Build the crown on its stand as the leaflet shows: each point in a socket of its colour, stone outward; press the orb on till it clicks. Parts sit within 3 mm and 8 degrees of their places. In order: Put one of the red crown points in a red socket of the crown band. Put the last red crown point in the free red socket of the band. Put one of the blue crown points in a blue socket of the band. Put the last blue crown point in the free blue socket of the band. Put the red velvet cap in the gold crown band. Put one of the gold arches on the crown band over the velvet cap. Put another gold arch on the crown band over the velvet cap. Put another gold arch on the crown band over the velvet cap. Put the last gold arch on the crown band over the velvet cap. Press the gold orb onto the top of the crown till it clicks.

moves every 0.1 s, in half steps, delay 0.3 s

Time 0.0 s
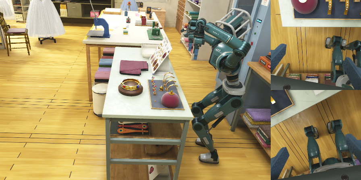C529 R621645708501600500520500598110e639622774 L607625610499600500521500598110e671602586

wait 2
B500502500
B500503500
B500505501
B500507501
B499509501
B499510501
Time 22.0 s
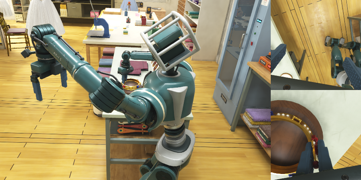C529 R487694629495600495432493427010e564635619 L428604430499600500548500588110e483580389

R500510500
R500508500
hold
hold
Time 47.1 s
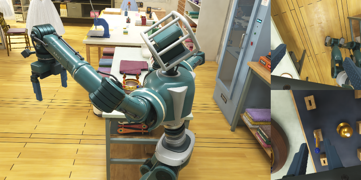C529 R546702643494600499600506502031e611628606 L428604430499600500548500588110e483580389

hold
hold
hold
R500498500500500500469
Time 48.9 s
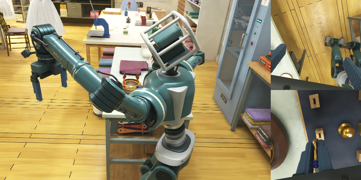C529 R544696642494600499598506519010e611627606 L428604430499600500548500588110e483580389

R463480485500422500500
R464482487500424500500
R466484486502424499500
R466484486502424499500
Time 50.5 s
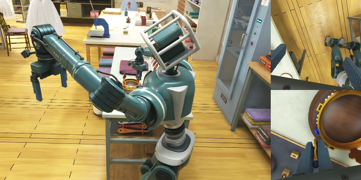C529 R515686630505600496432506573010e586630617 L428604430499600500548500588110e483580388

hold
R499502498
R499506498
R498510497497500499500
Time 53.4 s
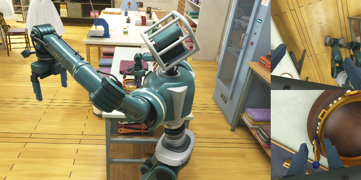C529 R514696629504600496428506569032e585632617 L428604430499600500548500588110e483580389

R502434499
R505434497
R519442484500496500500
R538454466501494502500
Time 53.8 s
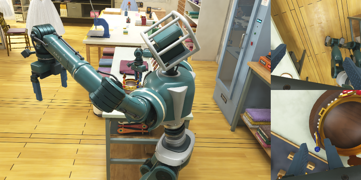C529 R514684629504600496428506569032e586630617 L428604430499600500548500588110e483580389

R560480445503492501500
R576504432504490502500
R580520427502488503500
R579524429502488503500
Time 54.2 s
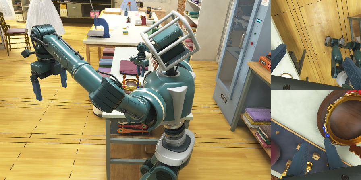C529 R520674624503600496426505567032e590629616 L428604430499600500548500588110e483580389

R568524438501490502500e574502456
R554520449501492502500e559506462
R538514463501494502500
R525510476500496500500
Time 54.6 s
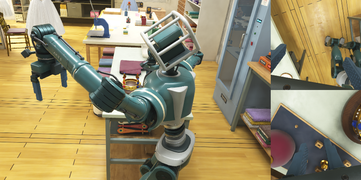C529 R538679608501600500420501561032e612628605 L428604429499600500548500588110e483580389

R513506487
hold
hold
B499500499
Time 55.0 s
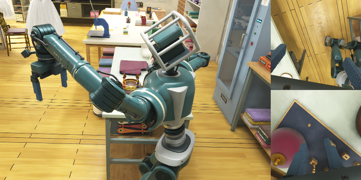C529 R544681602500600500419500558032e619628600 L428604430499600500548500588110e483580389

B492500489
B480499472
B470499457
B467499453
B472499462
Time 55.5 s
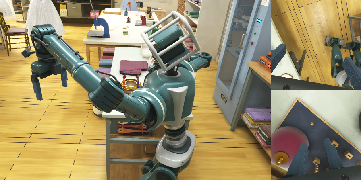C529 R548681601501600500420501560032e621628599 L428604431500600500550500587110e483580389

B485499479
hold
hold
hold
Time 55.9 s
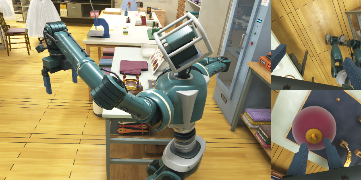C529 R575681594500600500428500569032e648628582 L435603441499600500560501580110e483580393

hold
hold
hold
R497510499
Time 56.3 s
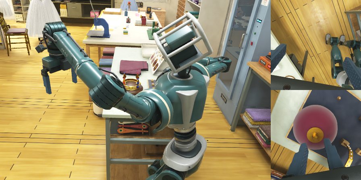C529 R573681595500600500428500569032e647628582 L434604441499600500560500580110e483580393

R498522497
R498534497
R497538499
R499534498
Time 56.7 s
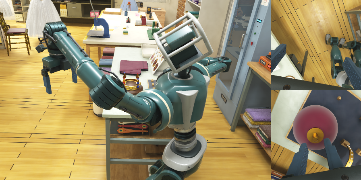C529 R573683595500600500428500569032e647628583 L434604441499600500560500580110e483580393

R499524498
R500512500
hold
hold
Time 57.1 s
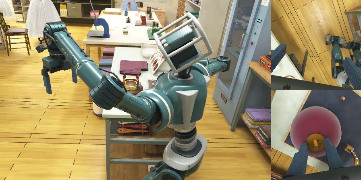C529 R573690594501600500428500569032e647627583 L434604441499600500560500580110e483580393

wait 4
R498500501
hold
hold
hold
R500500500500500500468
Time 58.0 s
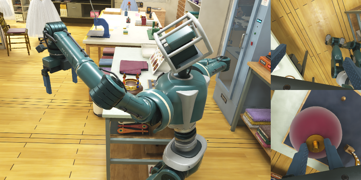C529 R573691594500600500428500569032e647627583 L434604441499600500560500580110e483580393

hold
hold
hold
hold
hold
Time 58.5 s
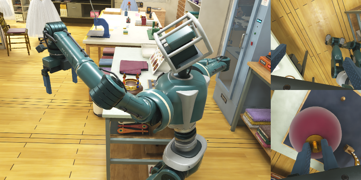C529 R573691595500600500428500569016e646627583 L434604441499600500560500580110e483580393

R500492500
R500476500
R498452501
R495428508
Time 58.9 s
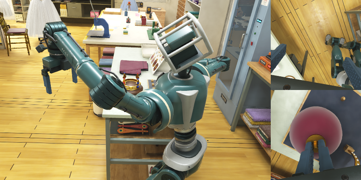C529 R573690595501600500428500569011e647627583 L434604441499600500560500580110e483580393

R486416520500502500500
R474410534
R460416554500504500500
R444428571500506500500
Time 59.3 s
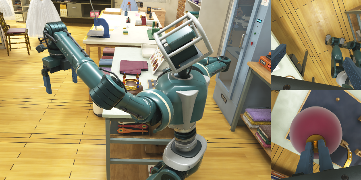C529 R571676596500600500428500570011e645628585 L434604441499600500560500580110e483580393

R434446584500508500500
R428462594501508502500
R426474598501508502500e411492546
R426480598503508501500e407484539
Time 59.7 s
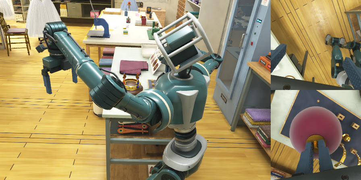C529 R560660611500600499431501572011e631627597 L434604441499600500560501580110e483580393

R431484590503508501500e415486532
R439486578503506501500
R453492561501506502500
R467494543
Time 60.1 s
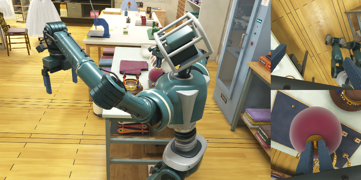C529 R545655631500600499435500576011e612625606 L434604441499600500560500580110e483580393

R481496527503502501500
hold
hold
hold
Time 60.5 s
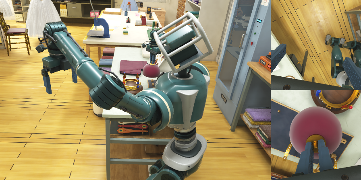C529 R538654640499600499437500578011e602624608 L434604441499600500560500580110e483580392

hold
B501500501
B510501511
B523504528
B535506543
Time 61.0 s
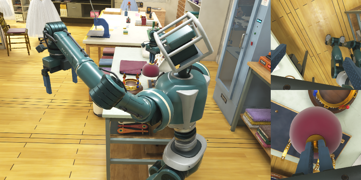C529 R537654641499600500438499578011e601624608 L434604441499600500560500580110e483580392

B538507546
B530505536
B515503518
hold
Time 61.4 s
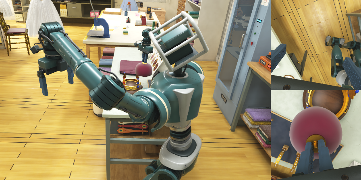C529 R519654642499600500432499573011e584624614 L430603436499600500554501584110e482580391

hold
hold
hold
hold
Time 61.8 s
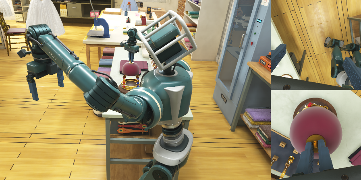C529 R500654642499600500427499569011e567624619 L425604430499600500548500588110e480580389

hold
hold
hold
R500506500
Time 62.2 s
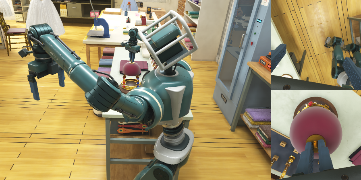C529 R500654642499600500427500569011e568624619 L425604430499600500548500587110e480580389

R500512500
R500514500501500497500
R498510501
R497506499
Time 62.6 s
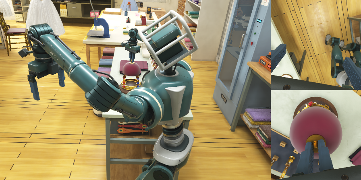C529 R500655642499600500427500569011e568624619 L425604430499600500548500587110e480580389

hold
hold
hold
hold
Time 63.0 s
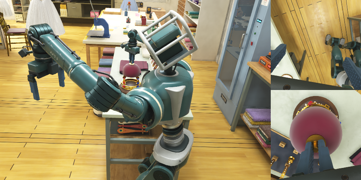C529 R500657642500600500427500569011e567625619 L425604430499600500548500587110e480580389

hold
R503500501
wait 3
R499512498
R500526500501502502500
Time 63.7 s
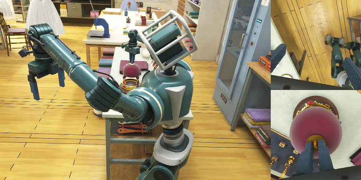C529 R500657643500600500427500569011e568625619 L425604430499600500548500587110e480580389

R500538500
R500544500
R500548500
R500548500
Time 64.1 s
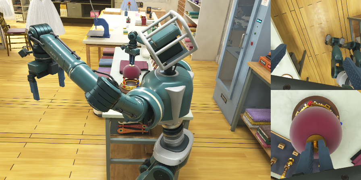C529 R500661643500600501428499569011e569626619 L425604430499600500548500587110e480580389

R500540500
R500528500
R500514500
hold
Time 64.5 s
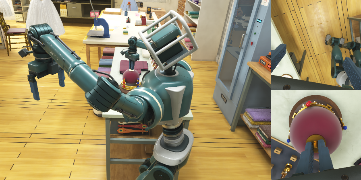C529 R500671642500600501428499569011e571629619 L425604430499600500548500587110e480580389

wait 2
R500500500
R500506500
R500510500
R500510500
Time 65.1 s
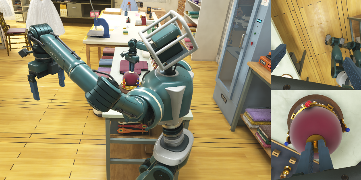C529 R500674643500600501428499569011e571630619 L425604430499600500548500587110e480580389

R500508500
R500508500
R500510500
R500510500
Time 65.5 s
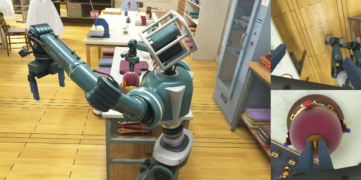C529 R500675643500600501428499569011e571630619 L425604430499600500548500587110e480580389

R500508500
R500508500
R500510500
R500510500
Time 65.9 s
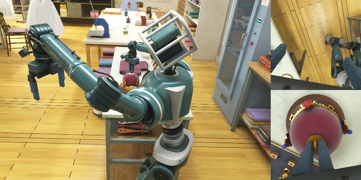C529 R500678643500600501428499569011e571631619 L425604430499600500548500587110e480580389

R500508500
hold
hold
R500500500
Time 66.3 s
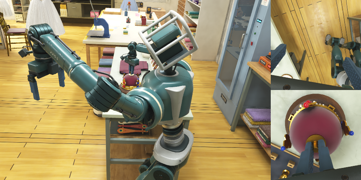C529 R500679643500600501428499569011e571631619 L425604430499600500548500587110e480580389

hold
hold
hold
R500500500500500500523
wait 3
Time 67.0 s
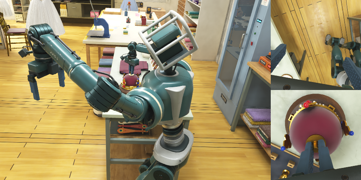C529 R500679643500600501428499569011e571631619 L425604430499600500548500587110e480580389

hold
hold
hold
R500490500
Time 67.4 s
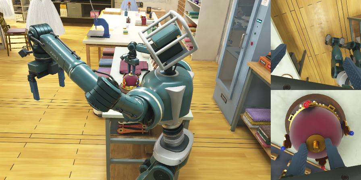C529 R500679643500600501428499569034e571631619 L425604430499600500548500587110e480580389

R502478499
R503458498500504500500
R508444498500510500500
R522450494500530500500
R540468493500556500500
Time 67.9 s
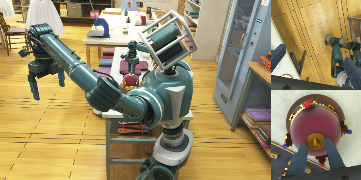C529 R500675642500600501429499570034e571630619 L425604430499600500548500587110e480580389

R550484491499570498500
R552494490499574498500
R551500488499576498500
R553502487499576498500
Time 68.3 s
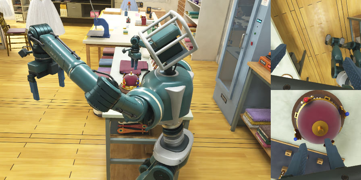C529 R506667641500600501451499587034e575629619 L425604430499600500548500587110e480580389

R553504487499576498500
R551506488499576498500
R551508488499578498500
R553510487499578498500
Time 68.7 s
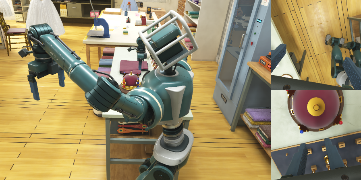C529 R517667639501600500505500600034e585629617 L425604430499600500548500587110e480580389

R553510487499576498500
R550508486497576499500
R550508486497576499500
R551510488497576499500
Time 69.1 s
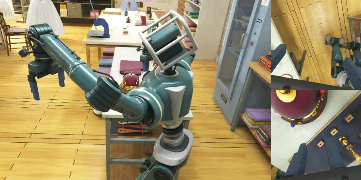C529 R529669636502600499558499581034e596628613 L425604430499600500548500587110e480580389

R551510488497576499500e545498473
R551508488497576499500e546504472
R549508489498576501500e545500466
R549508489498576501500
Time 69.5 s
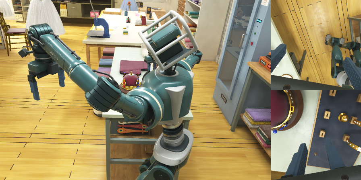C529 R541671633502600496595500531034e609626606 L425604430499600500548500587110e480580389

R550510486497574499500
R550508486497576499500
R551510488498576501500
R549510489498576501500e542498454
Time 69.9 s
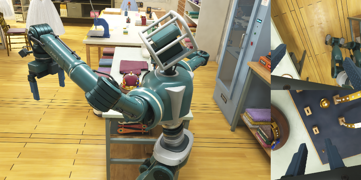C529 R550672631499600495598500482034e616626600 L425604430499600500548500587110e480580389

R549512489498576501500e540502453
R549514489498576501500e535498453
R549518489500576500500e536494448
R551522488500574500500e532496448
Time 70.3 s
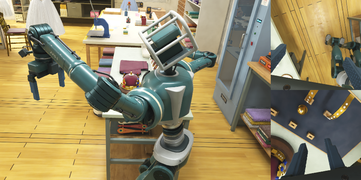C529 R562675628495600495568500427034e628624589 L425604430499600500548500587110e480580389

R546526491499568503500
R538530494499558503500
R525534495500538500500
R512530497500518500500
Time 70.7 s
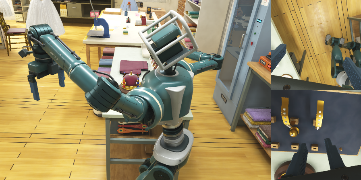C529 R573680625492600498520500402034e635624578 L425604430499600500548500587110e480580389

R504520500500506500500
hold
hold
hold
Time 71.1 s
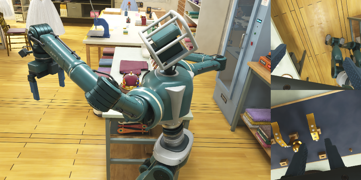C529 R576685625492600499502500400034e636623574 L425604430499600500548500587110e480579389

R495510499
R495522499
R496534498
R497540499e499510505
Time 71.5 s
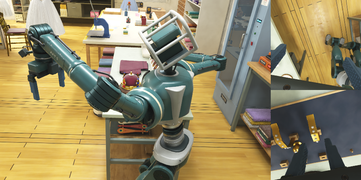C529 R576687625492600500502500400034e636623574 L425604430499600500548500587110e480579389

R498536501
R500526500
R502514499
hold
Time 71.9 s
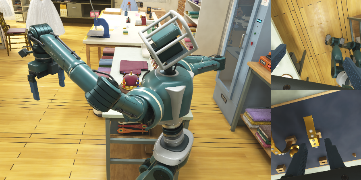C529 R576694624492600500502500400034e635624576 L425604430499600500548500587110e480579389

hold
hold
R500500500501500502466
hold
hold
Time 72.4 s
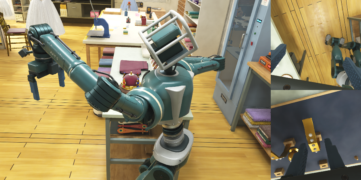C529 R576696624492600500502500400034e635624576 L425604430499600500548500587110e480579389

hold
hold
hold
R500492500
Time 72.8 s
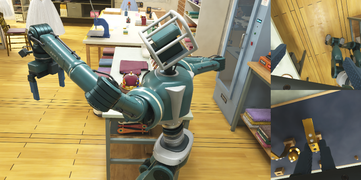C529 R576696624491600500502500400014e636624576 L425604430499600500548500587110e480579389

R500478500
R498462501500498500500
R497450499
R486440499499492498500e497498507
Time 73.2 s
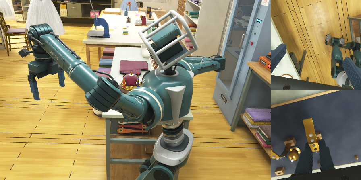C529 R576695624491600500502500400013e636624576 L425604430499600500548500587110e480579389

R468432501499480498500e486504527
R445432502499466498500
R427436502501456497500
R410448502501446497500
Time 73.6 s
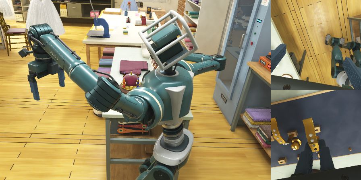C529 R572681624492600499510500400013e635624577 L425604430499600500548500587110e480579389

R400456504501440497500
R393464504501436497500e419516590
R388470504502432496500
R386474505503430498500
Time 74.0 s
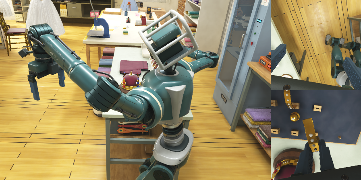C529 R554669625494600497546500411013e624623593 L425604430499600500548500587110e480579389

R384476504503430498500
R384478504503432498500
R385482503504432500500
R391500505503434501500
